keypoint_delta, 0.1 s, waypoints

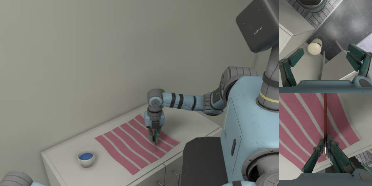R 51 825 925, -1 100 7, 99 0 11, 9. L -263 675 345, 0 100 0, -13 0 -99, 120. Camera 871, -1 53 85, 100 2 0

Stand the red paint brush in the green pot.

R477493501501498517483500505 L500500500
